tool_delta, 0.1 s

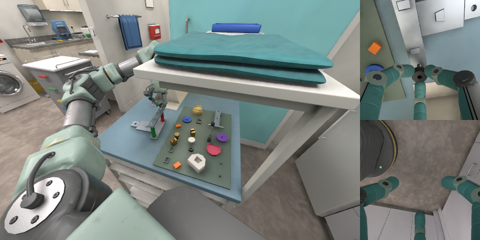R 482 420 -160, 0 100 0, 81 0 -59, 70, tips 0 -43 147, 38 22 147, -37 21 147. L -100 346 539, -3 99 10, -100 -3 -7, 18, tips 0 16 147, 15 -9 146, -16 -9 146. Base. Head 34 40. Camera 477, 0 65 76, 100 0 0

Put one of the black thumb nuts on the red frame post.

R500500500500500500499t500500500i499500499m500500500 L501501504500500500485t500493497i491505496m510506496 B500500500
